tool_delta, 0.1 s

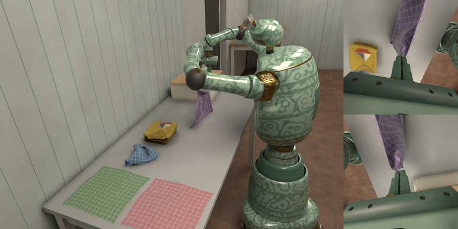R 188 506 1580, -3 100 -7, -92 0 39, 2. L 100 508 1369, 3 100 7, 92 0 -40, 2. Base. Camera 1558, -4 43 90, 100 9 0

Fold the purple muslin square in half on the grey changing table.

R504498481500501505502 L499492481499500506498 B500500500
